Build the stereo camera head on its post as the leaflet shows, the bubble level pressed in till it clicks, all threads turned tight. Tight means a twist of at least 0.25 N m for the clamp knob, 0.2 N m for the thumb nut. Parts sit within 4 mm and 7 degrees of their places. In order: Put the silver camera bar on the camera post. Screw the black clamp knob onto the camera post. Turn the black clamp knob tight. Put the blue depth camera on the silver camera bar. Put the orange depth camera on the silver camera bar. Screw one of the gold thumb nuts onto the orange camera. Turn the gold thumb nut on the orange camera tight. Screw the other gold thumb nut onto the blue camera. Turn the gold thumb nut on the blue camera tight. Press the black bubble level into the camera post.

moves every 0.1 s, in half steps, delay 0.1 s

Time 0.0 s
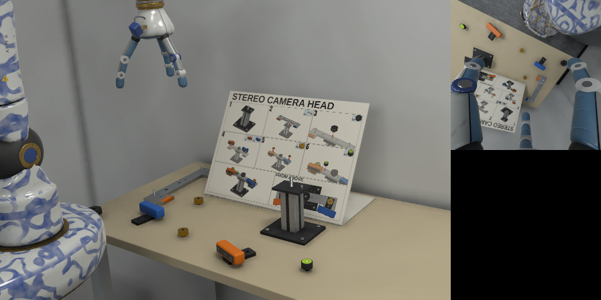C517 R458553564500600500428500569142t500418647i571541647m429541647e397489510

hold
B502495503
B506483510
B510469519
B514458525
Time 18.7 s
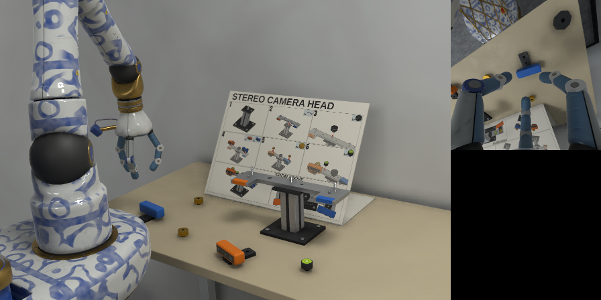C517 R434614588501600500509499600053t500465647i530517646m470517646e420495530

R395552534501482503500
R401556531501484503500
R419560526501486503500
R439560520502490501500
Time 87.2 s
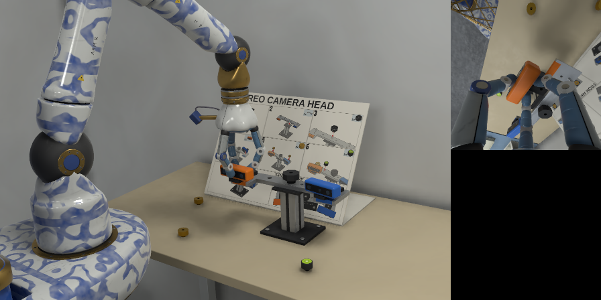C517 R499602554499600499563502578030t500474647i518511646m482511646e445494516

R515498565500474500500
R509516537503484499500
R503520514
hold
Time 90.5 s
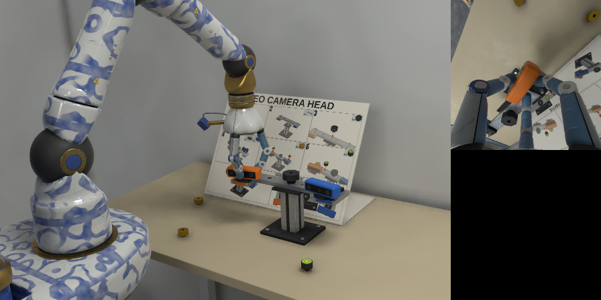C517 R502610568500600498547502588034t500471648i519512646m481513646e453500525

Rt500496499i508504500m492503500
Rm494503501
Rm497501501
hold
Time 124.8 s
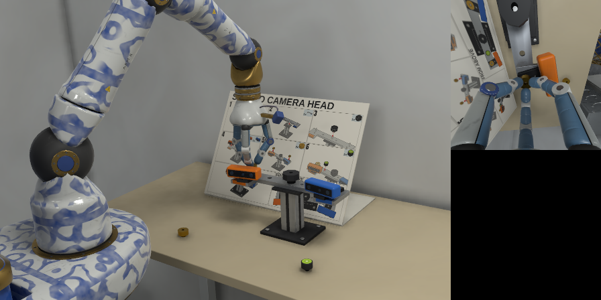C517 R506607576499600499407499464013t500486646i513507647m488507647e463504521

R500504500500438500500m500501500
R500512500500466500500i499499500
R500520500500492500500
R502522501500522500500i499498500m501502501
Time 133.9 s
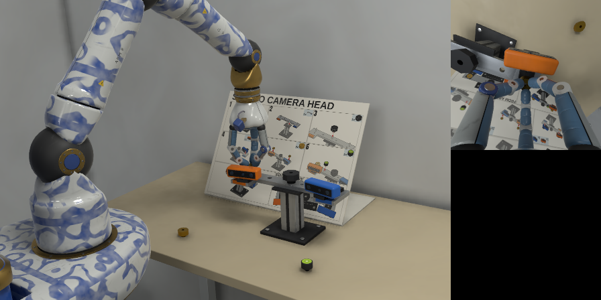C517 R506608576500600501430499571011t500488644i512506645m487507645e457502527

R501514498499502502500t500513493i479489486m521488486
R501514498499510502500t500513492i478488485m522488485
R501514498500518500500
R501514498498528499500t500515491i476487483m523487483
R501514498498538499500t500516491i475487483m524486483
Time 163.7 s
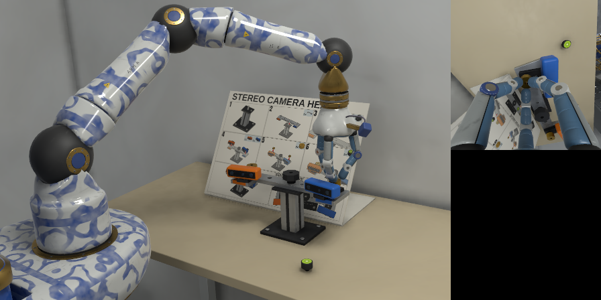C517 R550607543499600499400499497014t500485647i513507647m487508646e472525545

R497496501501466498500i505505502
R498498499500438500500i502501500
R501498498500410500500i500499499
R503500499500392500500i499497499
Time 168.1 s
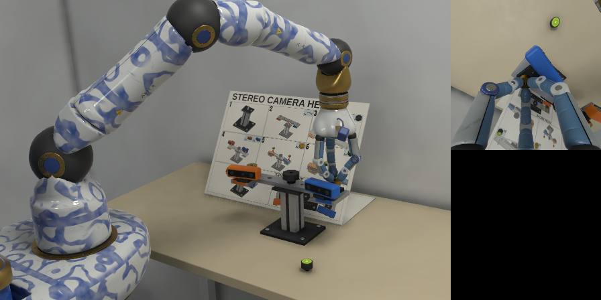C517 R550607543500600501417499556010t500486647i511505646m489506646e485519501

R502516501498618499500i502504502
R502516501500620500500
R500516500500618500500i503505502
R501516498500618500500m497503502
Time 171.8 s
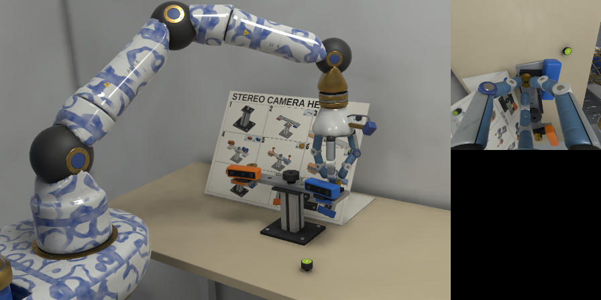C517 R550607543499600500404500473022t500484647i514508647m478511649e472523543

R500498500498390499500
R500500500500390500500
R500500500500390500500
R501500498500390500500
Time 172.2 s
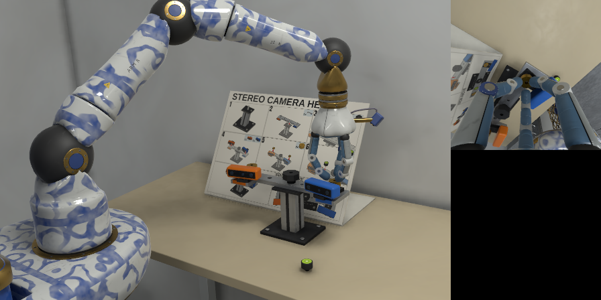C517 R550607543500600499444499417016t500485647i514508647m486508647e472520538

R500500500499390502500
R500500500499388502500
R500500500500388500500
R499500497502390501500
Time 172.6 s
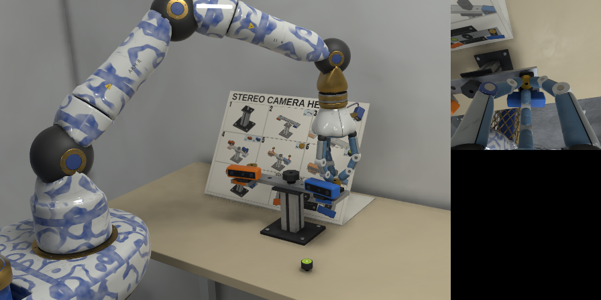C517 R550607543500600499533499405016t500485647i514508647m486508647e474517533

R499500497499390502500
R500500500499390502500
R500500500499390502500
R500500500499388502500t500501499i498499499m502499499
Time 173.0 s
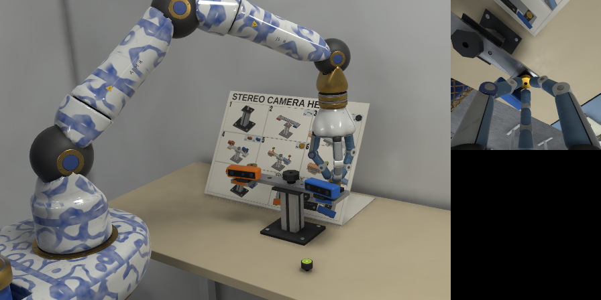C517 R550607543501600500591499459015t500485647i514508647m486508646e475515527

R500500500500390500500t500504498i494497497m506497497
R500500500502390501500t500501500i499499500m501500500
R501500498499390502500t500503499i496498498m503498498
R501500498499390502500t500505498i494496497m506496497
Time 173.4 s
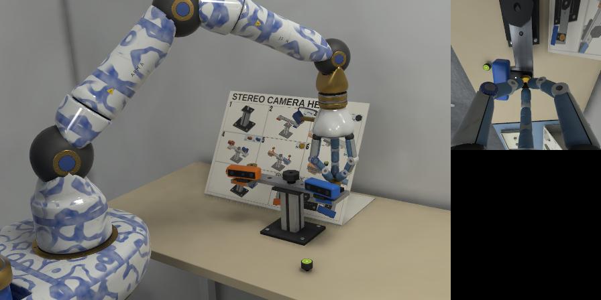C517 R550607543501600501592499540009t500487645i510506645m489507645e476515522

R500500500499390502500t500507497i491495495m508495496
R498500499500390500500t500497502i504502503m497502503
R500500500500390500500
R500500500499388502500i505503503
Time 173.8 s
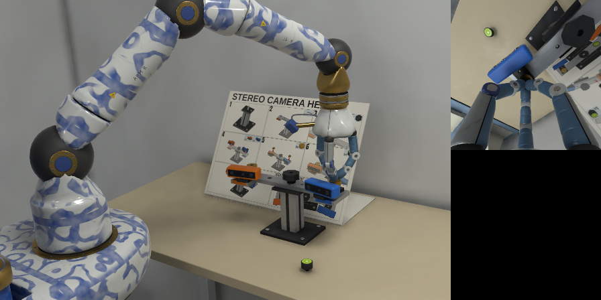C517 R550607543500600501533499594001t500490644i507504644m492504644e478515517

R500502500499388502500m498501501
R500502500499390502500i501501500
R500502500499390502500
R500502500500390500500i502500500
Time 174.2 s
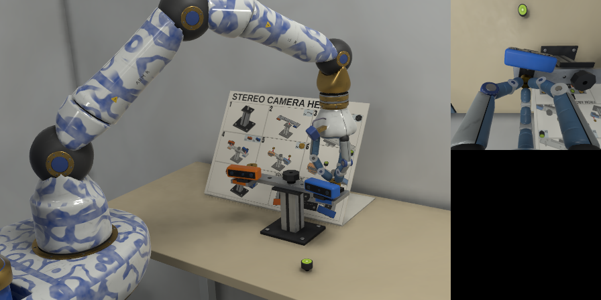C517 R550607543500600500453500588011t500486647i511507646m488507647e480516512

R498500499500388500500i503500501
R498500499499388502500
R500500500499390502500
R500502500502402501500
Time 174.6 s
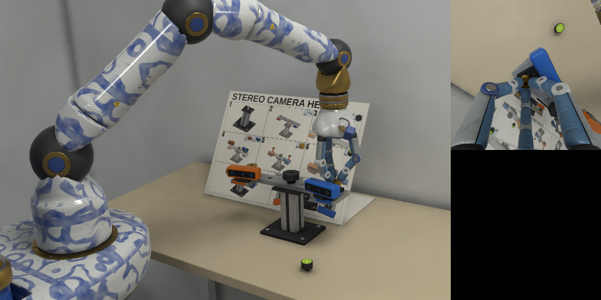C517 R550607543500600500403500525012t500486647i512507646m488507647e482517507

R501500498502424501500i499500500
R500506500500452500500i499500500
R500516500500478500500
R500520500500506500500
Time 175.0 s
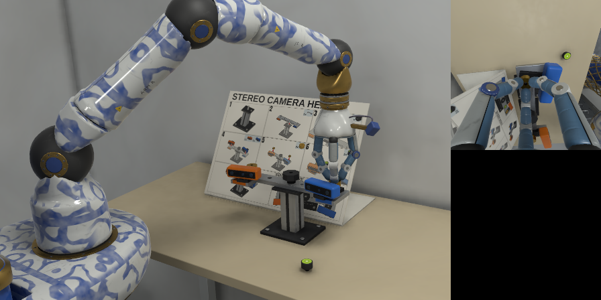C517 R550607543499600500405499468012t500486647i513507647m488507647e484518504

R500520500500534500500
R502520501500564500500
R500520500500592500500m500501501
R500518500500608500500
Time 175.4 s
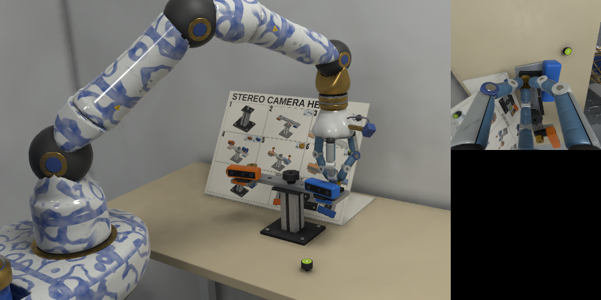C517 R550607543500600500401500489012t500486646i513507646m488507646e483517505

R500518500500614500500
R500518500500614500500
R500518500502614501500i498501501
R500518500502616501500
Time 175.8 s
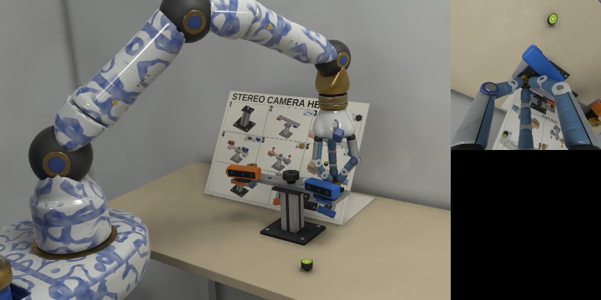C517 R550607543501600500423500563012t500486646i513507646m488507646e481516510

R500518500499614502500
R500518500499614502500m500502501
R500518500500614500500
R500518500500614500500
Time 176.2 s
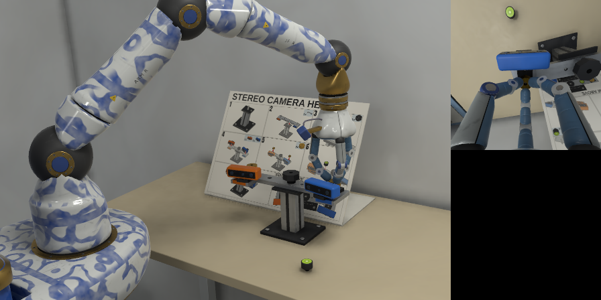C517 R550608543500600501495499600012t500486646i512507646m488506646e479515515

R500518500500614500500m501502501
R500518500500614500500
R500518500500616500500
R500518500502616501500t500499501m501502501
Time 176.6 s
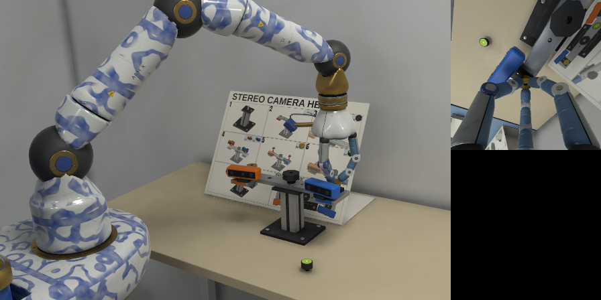C517 R550608543501600501562499579012t500486646i512507646m487507646e477515520

R500518500502614501500
R500518500499614502500
R500518500499614502500
R499518502500614500500
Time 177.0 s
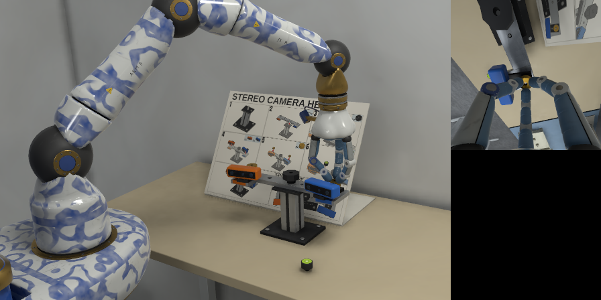C517 R550608542501600500600499497012t500487647i513507647m488507647e476515525

R499518502500614500500
R499516502500614500500i498502500
R499516502502614501500
R499516502502614501500t500498500i497502500
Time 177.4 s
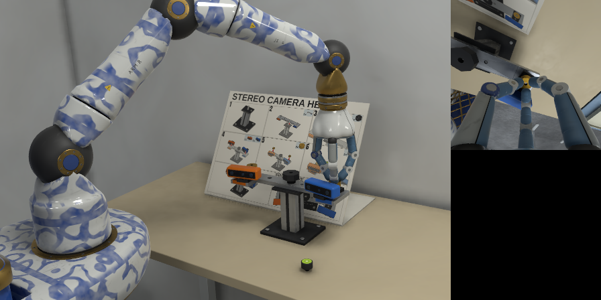C517 R550608542501600500565499424012t500487647i513507647m488507647e474517531

R501516503500614500500
R501516503500614500500e498522537
R499516502502614501500t500499501
R499516502502614501500t500501500m500500501
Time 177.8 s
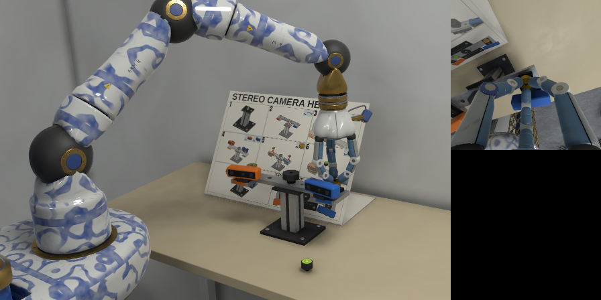C517 R550608542500600499489499401013t500485647i513507647m488508647e473519537

R501516503500614500500
R501516503500614500500i496502500
R500516504501614498500
R500516504501602498500
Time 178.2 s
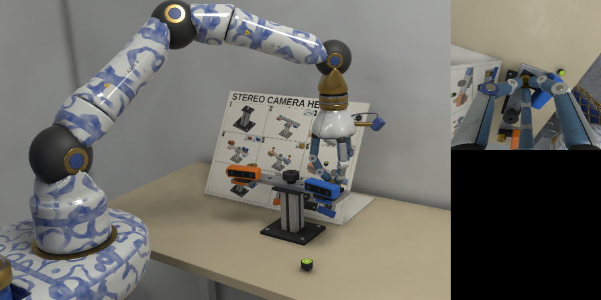C517 R550608542500600499419499441013t500485647i513506647m488508647e472523542

R500516504502580501500m499499501
R500516504502552501500t500501500i495505500
R500514504500524500500m498496501
hold
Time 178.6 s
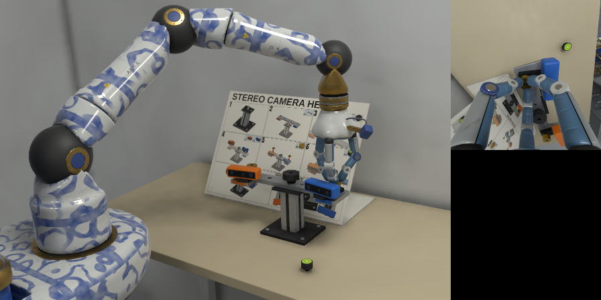C517 R550608542499600500400499495013t500486646i514503646m489510647e472525546

Ri494507501
Ri494508500m497495500
R502510504i494509500m497494500
R501500506m497493500
R500496504502490501500t500495500i500510500m492495500
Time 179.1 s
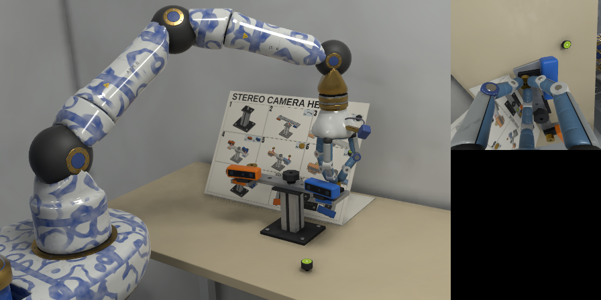C517 R550608542500600499400500497012t500486647i512506647m489510647e472525546

R501496503500468500500t500491500i505508500m489499500
R501496498500438500500t500493500i508503500m494505500
R501498498500408500500i507497500m499506500
R500500500500392500500i503498500
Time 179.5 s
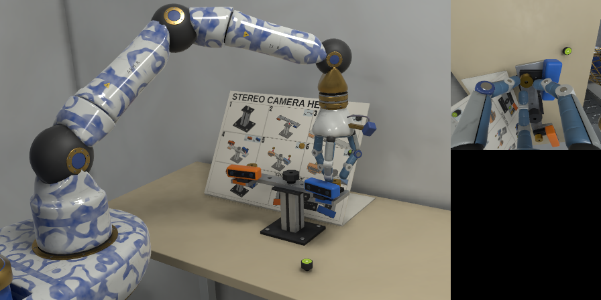C517 R550608543499600499402499480024t500480647i512516647m481505647e472524544

R500500500500388500500i503496500
R500500500500386500500
R501500498500386500500
R500500500500386500500i500499500
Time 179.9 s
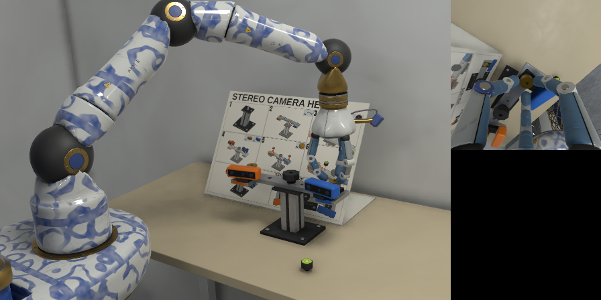C517 R550608543500600499454499411027t500479647i518512647m481511647e472520539

R498500499499386502500
R499500497499386502500
R501502498499386502500
R500502500500386500500m498502500
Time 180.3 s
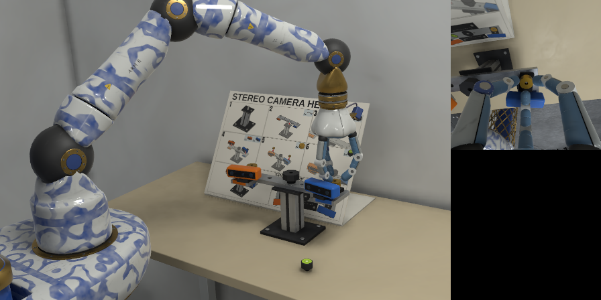C517 R550607543500600499537499407026t500479647i519511647m483509646e473518534

R500500500502386501500
R500500500501386503500
R500500500499384502500
R500500500500384500500
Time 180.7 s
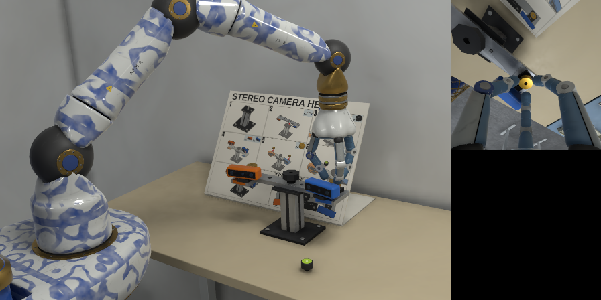C517 R550608543500600500594500466027t500479647i518511647m481511646e475516528

R498500499500386500500m501500500
R501500498499386502500
R500500500499386502500
R500500500499386502500
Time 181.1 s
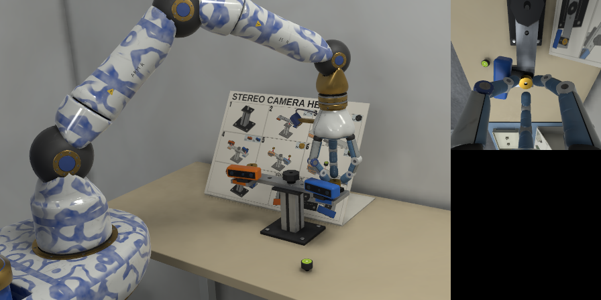C517 R550607543501600500587499549027t500479647i518511647m481511646e477515522

R500500500500386500500
R500500500500386500500
R500500500499386502500
R500500500499398502500
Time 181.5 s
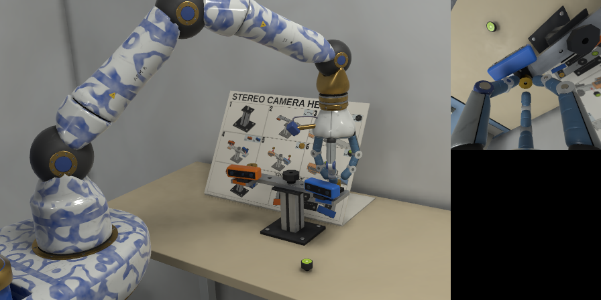C517 R550607543500600501520499598027t500479647i518511647m482511646e478515517

R500502500499422502500
R498500499500450500500
R500500500500478500500
hold
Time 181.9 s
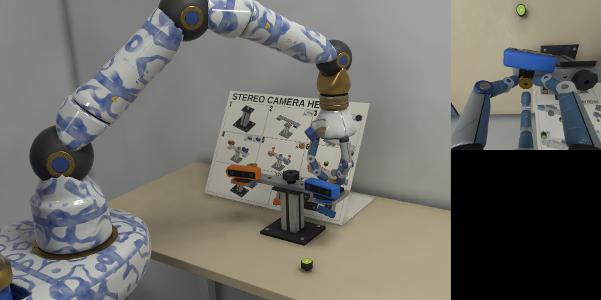C517 R550608543500600500462500592027t500479647i518511647m482511646e480515513

hold
hold
R498500499502500501500
R498504499
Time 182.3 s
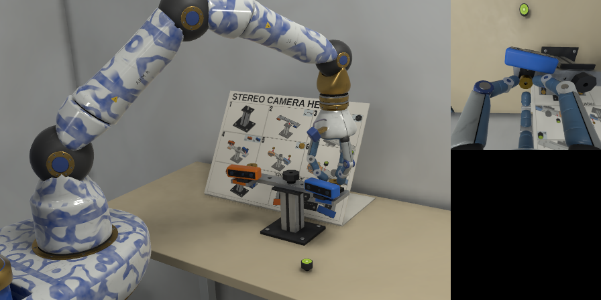C517 R550608543500600500460500592027t500479647i518511647m482511646e480516513

R499506497
R500508500t500503500i497498500m502498500
Rt500505500i495497500m503497500
Rt500505500m504497500
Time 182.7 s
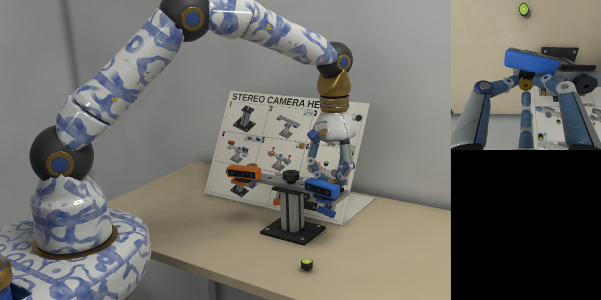C517 R550609542499600501460499591026t500479647i518511647m482511646e480516513

Rt500500499i500500499m504498500
Rt500506497i492495496m506497497
Rt500515493i481489489m517490490
Rt500518491i477487486m521488486
hold
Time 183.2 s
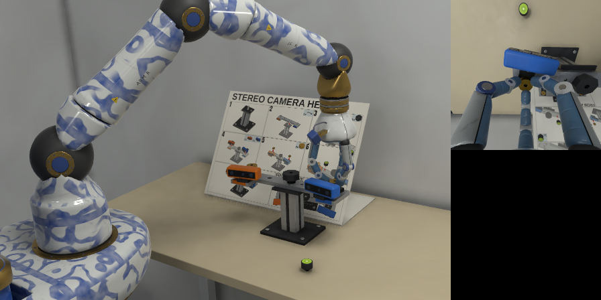C517 R550609543499600501460499591019t500483646i515509646m485509646e480516513

Rt500510495i485492491m513492492
Rt500509495i484492490m514492491
Rt500510495i483491490m515491491
R501510498t500511494i482491489m516491490
R501514498t500512494i481490488m517490489
Rt500513493i480490487m518490488
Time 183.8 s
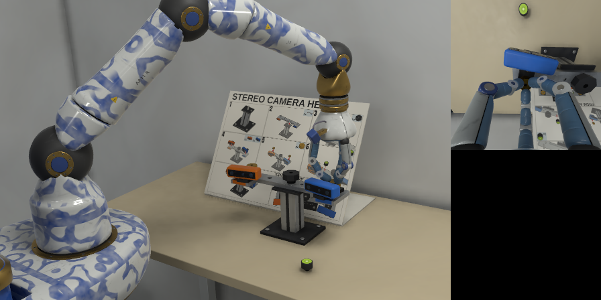C517 R550608543500600501459499591011t500487644i513506645m488507645e480516513

R501514498500502500500i479489486m519489487
R501514498500510500500t500514492i478489485m520489486
R501514498500518500500t500515492i477488485m521488486
R501514498500528500500t500516491i476488484m522487485
R501514498500538500500i475487483m522487484
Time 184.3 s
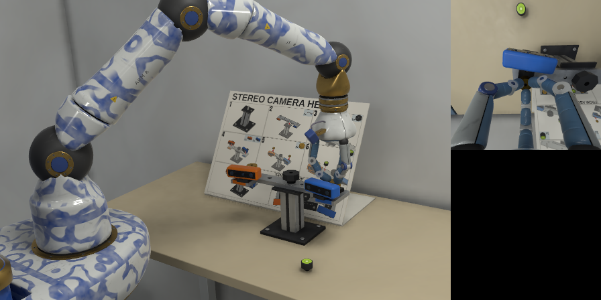C517 R550608543500600501465499594011t500487644i513506645m488507645e480516513

R501514498500542500500t500517490i474487482m523486483
R501514498500542500500t500518490i473487481m524485482
R501514498500542500500
R498514499499542502500
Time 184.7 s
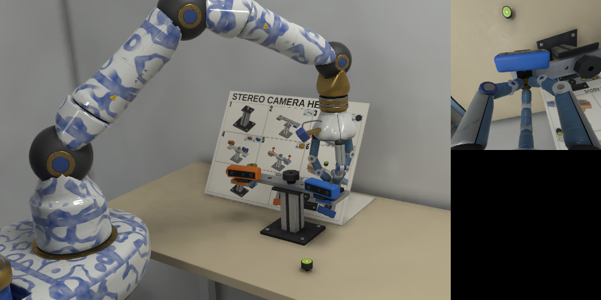C517 R550608543500600502493498600012t500488644i514505645m489508645e479515515

R498514499499536502500
R498514499500526500500
R498514499500514500500
hold
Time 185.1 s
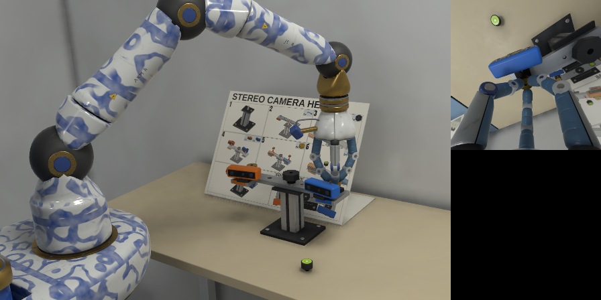C517 R550608543500600501517498598012t500488644i515504645m490510645e479515516

hold
R498510499t500515491i474489483m520485484
R498506499t500506497i485495492m510491493
R498502499t500494501i499503499m496498500
R498498499t500490503i505506502m491501502
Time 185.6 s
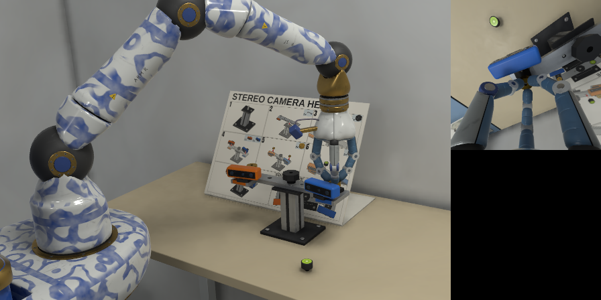C517 R550608543500600501519499598012t500488644i515504645m490510645e479515516

Rt500489503i506508502m490501502
Rt500492502i505506502
Rt500498500i501503500m498501500
Rm500501500
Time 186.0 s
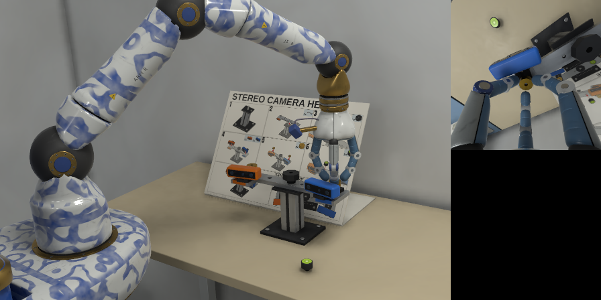C517 R550608542500600501519499598028t500477647i519510647m481510647e479515516

R500494500t500501500
R498470499500502500500
R494446491500508500500
R468444461500532500500
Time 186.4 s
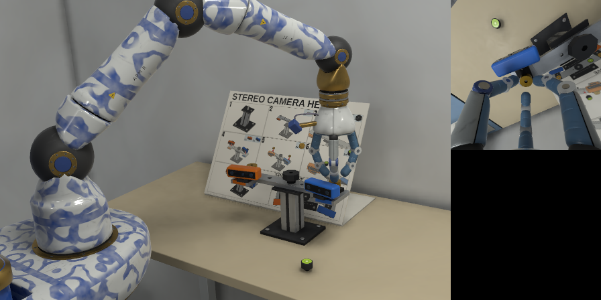C517 R550604542500600501521499598028t500478647i519511646m481511646e478514516

R445462426500560500500
R434494407500574500500
R432528406501578503500
R438558415501574503500
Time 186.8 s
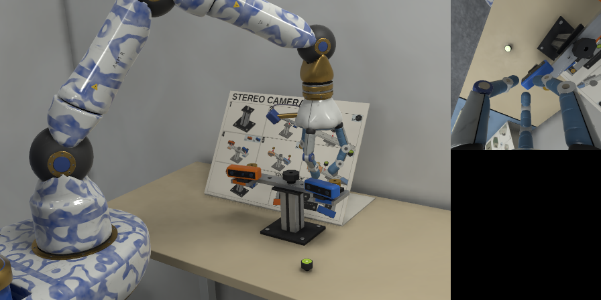C517 R539599526501600501560498580028t500478647i519511646m481511646e467504511

R446578425499566502500
R462598445499550502500
R480610468499534502500
R497608493
